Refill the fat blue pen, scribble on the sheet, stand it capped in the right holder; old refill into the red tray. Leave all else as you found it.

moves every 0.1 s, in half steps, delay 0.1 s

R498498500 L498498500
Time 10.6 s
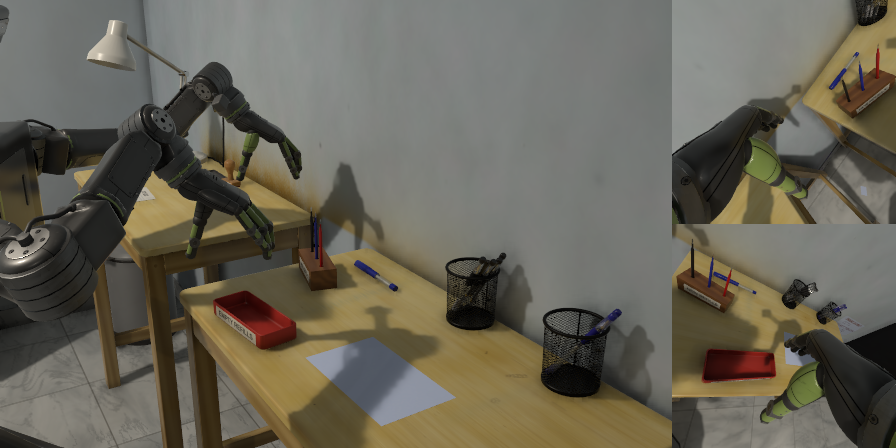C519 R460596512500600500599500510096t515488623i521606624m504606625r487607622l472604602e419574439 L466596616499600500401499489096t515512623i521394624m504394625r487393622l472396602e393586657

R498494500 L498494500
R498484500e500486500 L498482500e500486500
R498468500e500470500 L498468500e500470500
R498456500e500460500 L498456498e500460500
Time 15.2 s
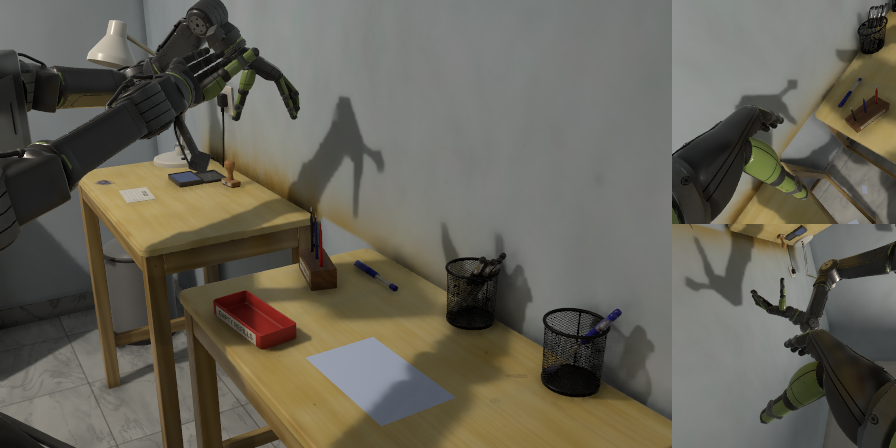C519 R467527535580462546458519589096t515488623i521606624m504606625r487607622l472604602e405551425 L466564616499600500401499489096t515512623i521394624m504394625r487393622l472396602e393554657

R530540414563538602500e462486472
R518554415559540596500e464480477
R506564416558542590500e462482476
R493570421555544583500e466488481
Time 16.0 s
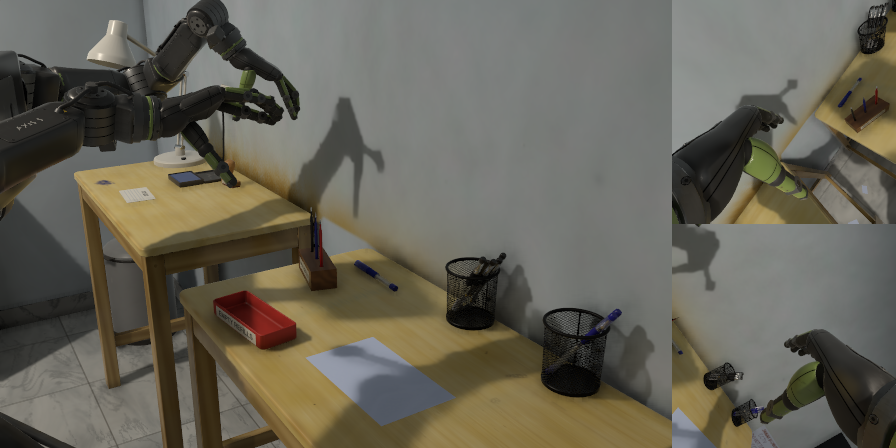C519 R471555499574567503553438558096t515488623i521606624m504606625r487607622l472604602e389545414 L466564616499600500401499489096t515512623i521394624m504394625r487393622l472396602e393554657

R458554454526538547500
R459544460520534540500
R463536468517528532500
R468528475514524525500
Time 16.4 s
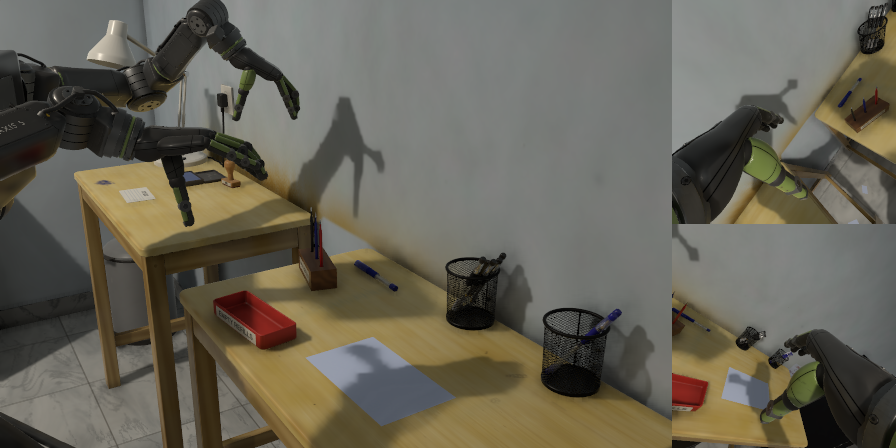C519 R462568488547588502585454526096t515488623i521606624m504606625r487607622l472604602e383544412 L466564616499600500401499490096t515512623i521394624m504394625r487393622l472396602e393554657

R476520482508518519500
R483512488505512511500
R490506495502504504500
R496500500
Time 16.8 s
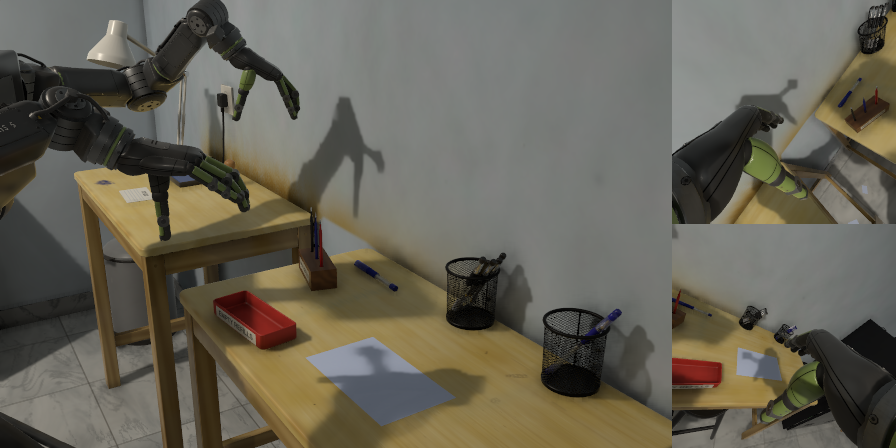C519 R456573484535594504593465510096t515488623i521606624m504606625r487607622l472604602e381544411 L466564616499600500401499489096t515512623i521394624m504394625r487393622l472396602e393554657

hold
R498496502500500500500
hold
Lm500501500
Li498500500m500515500r500508501l500501501
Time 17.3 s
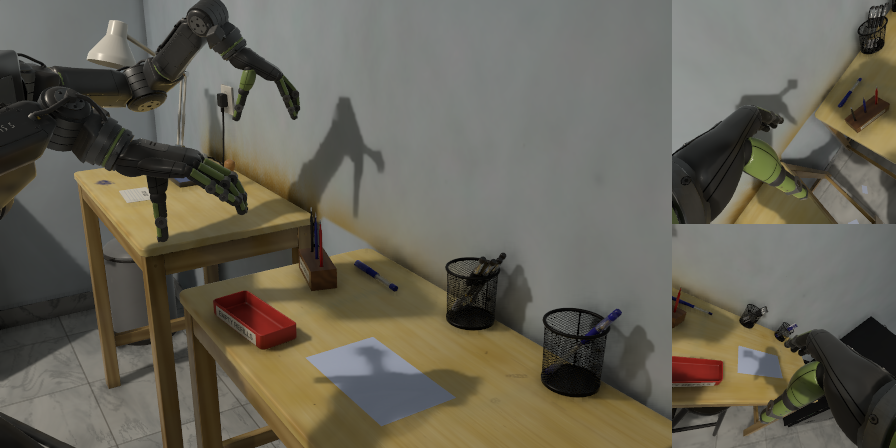C519 R456574484534594504593466510096t515488623i521606624m504606625r487607622l472604602e381544411 L466564616499600500401499489096t515512623i521394624m504394625r487393622l472396602e393554657

Li496500500m500547485r500538496l502520507
Li495500500m501555465r502563471l505552499
Lm502543453r502555450l507563472
Li498500500m502519463r502528451l505543452
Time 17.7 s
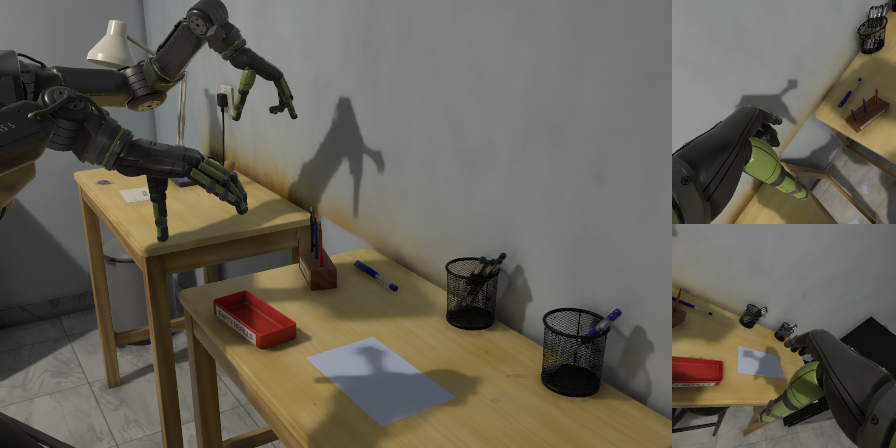C519 R456573484534594504593466510096t515488623i521606624m504606625r487607622l472604602e381544411 L466564616499600500401499489077t515512623i517395624m505446602r488446607l475432608e393554657

Lr501506472
Ll500500481
Lr500499497
Rm500499500 Lr500500498l501500498
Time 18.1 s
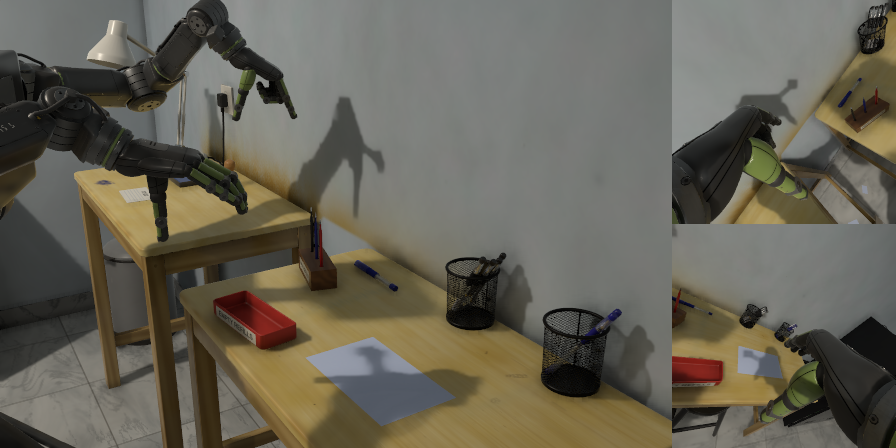C519 R456573484534594504593466510096t515488623i521606624m504606625r487607622l472604602e381544411 L466564616499600500401499489072t515512623i516395624m506457575r490460568l478461561e393554657

Ri498500500m500485500r500492501l500499501
R498498500i496500500m500453485r500462496l502480507 Lr500500499
Ri495500500m501444465r502437471l505448499
Rm502457453r502445450l507437472
Ri498500500m502481463r502472451l505457452
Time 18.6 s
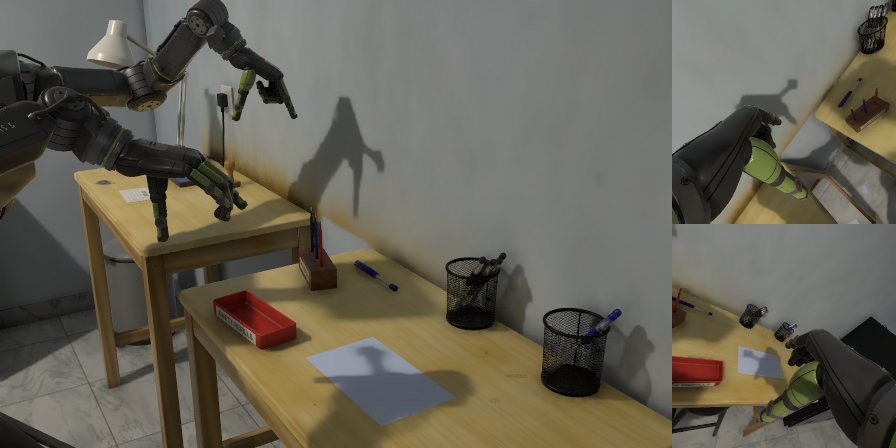C519 R456574484534594504593466510081t515488623i518606624m504562612r487568617l473582609e381544411 L466564616499600500401499489072t515512623i516395624m506457575r490460566l479461560e393554657

Rr501495472
Rl500500481
Rr500501497
Rr500500498l501500498 B501497503
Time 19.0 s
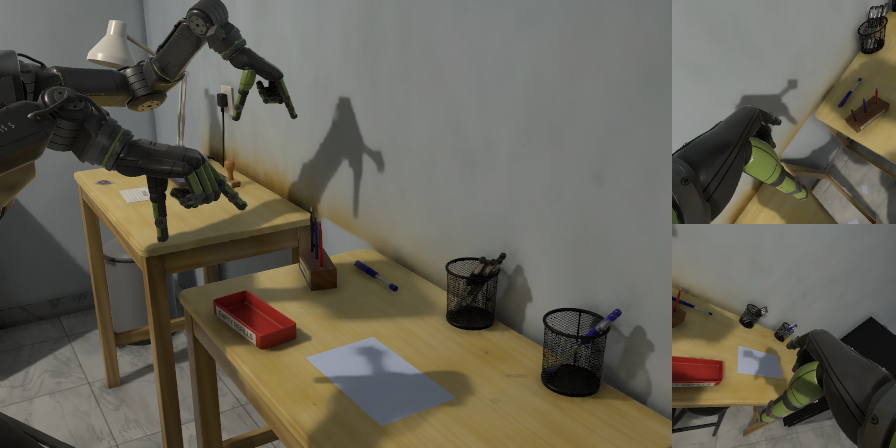C519 R456574484534594504593466510072t515488623i516605624m506543575r490540568l478539562e381544411 L466564616499600500401499489072t515512623i516395624m506457575r490460566l479461560e393554657

B505489511
B510477523
B516465534
B521456543
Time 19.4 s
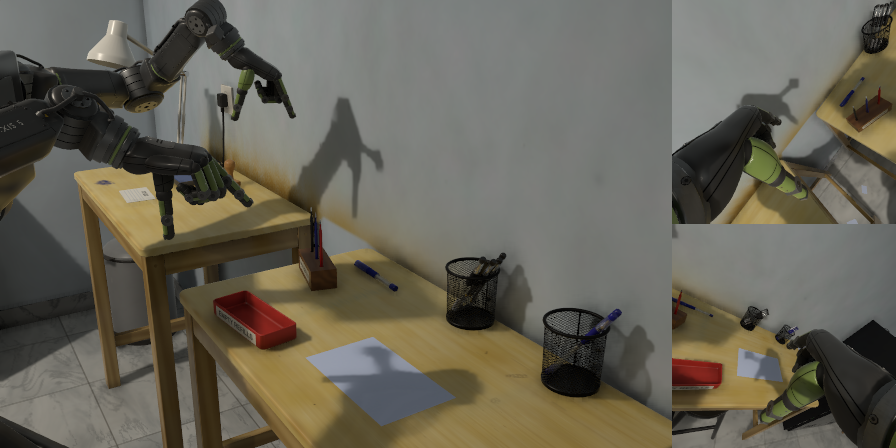C519 R459573485534594504593465513072t515488623i516605624m506543575r490540566l479539560e387544408 L465564618499600500401499486072t515512623i516395624m506457575r490460566l479461560e391554655

B524449551
B526445556
B528443557
B528444556
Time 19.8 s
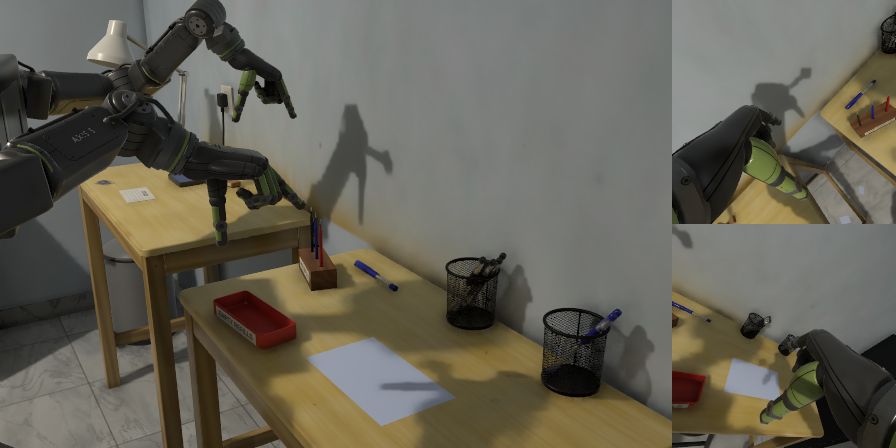C519 R480574481533594510590466526072t515488623i516605624m506543575r490540566l479539560e418544397 L466563614499600500404499472072t515512623i516395624m506457575r490460566l479461560e387554641

B526448553
B522454547
B517462539
B512472528
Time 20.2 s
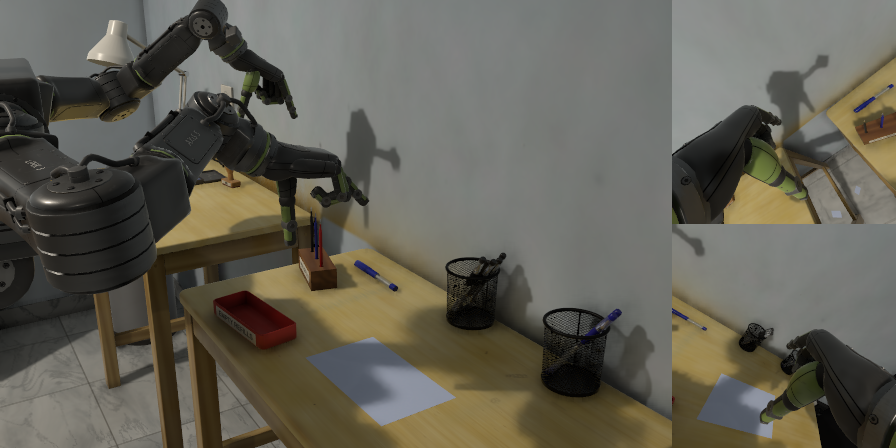C519 R502574483531594515585466540072t515488623i516606624m506543575r490540566l479539560e454544391 L467564612499600500410499457072t515512623i516395624m506457575r490460566l479461560e384554627

B507484516
hold
R496496504
hold
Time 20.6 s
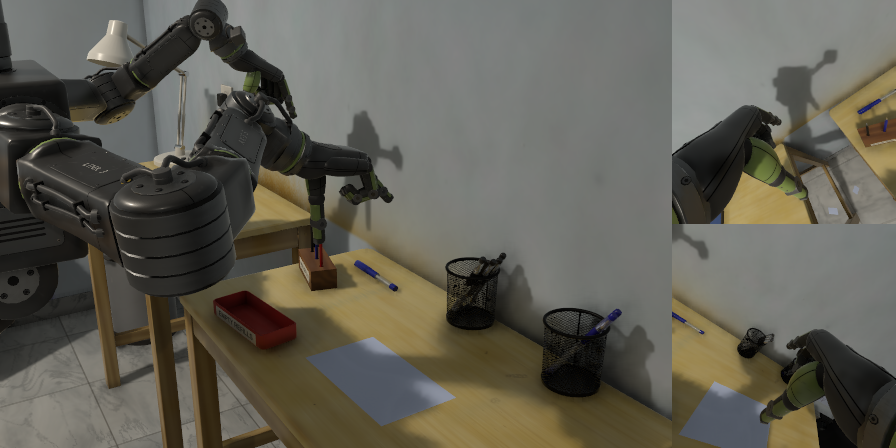C519 R509574485530594517582466545072t515488623i516606624m506543575r490540566l479539560e467544390 L467564611499600500412499452072t515512623i516395624m506457575r490460566l479461560e383554621

hold
hold
hold
hold
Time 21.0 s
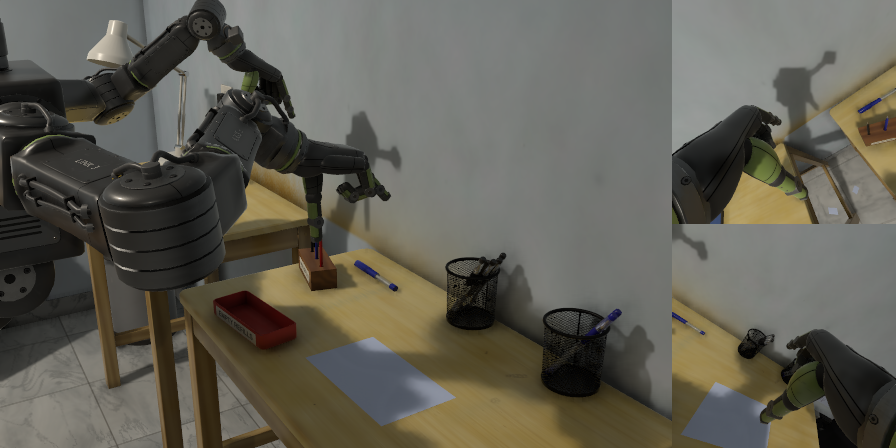C519 R508573485530594517582466545072t515488623i516606624m506543575r490540566l479539560e467544390 L466564612499600500412499452072t515512623i516395624m506457575r490460566l479461560e384554621

hold
hold
hold
R505520537497500506500t500509501i500491501 Lt500491501i500509501
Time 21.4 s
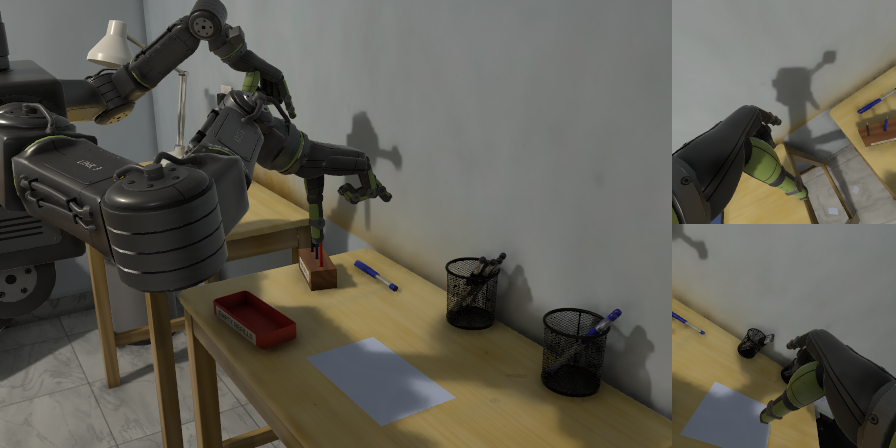C519 R508574485530594517582466545072t515488623i516606624m506543575r490540566l479539560e467544389 L467564612499600500412499452072t515512623i516395624m506457575r490460566l479461560e384554621

R511542575495500510500t500512501i500489501 Lt500488501i500511501
R513554594495500514500t500513501i500487501 Lt500487501i500513501
R512552591495500514500t500510497i499487491 Lt500490497i499513491
R510550589495500512500t500511491i500486486 Lt500489491i500514486
